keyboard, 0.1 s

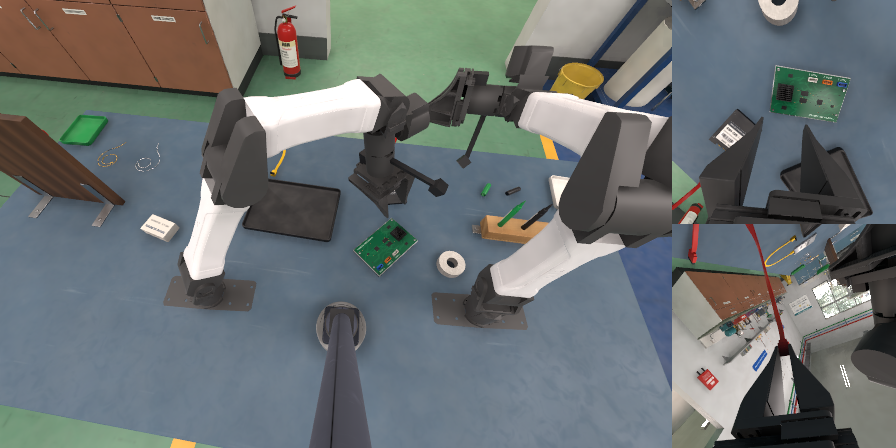R 190 424 518, -93 14 34, -36 -32 -88, 13. L 132 524 339, 15 98 -10, -77 6 -63, 52. Camera 1478, 0 87 49, 100 0 0

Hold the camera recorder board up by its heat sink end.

R> x10 L> d5 f10 s7 i1 q1 j1
